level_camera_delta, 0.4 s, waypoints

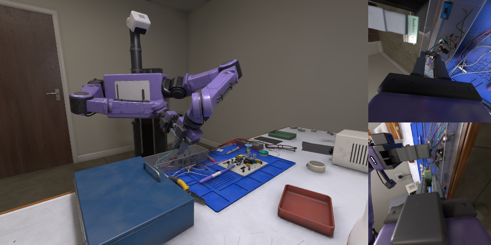R -14 195 705, 56 52 -65, -42 85 32, 16. L -24 220 623, -38 84 39, 55 55 -63, 24. Camera 294, 0 19 98, 100 1 0

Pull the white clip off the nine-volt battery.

R458487512461474510484 L498506506481504483476
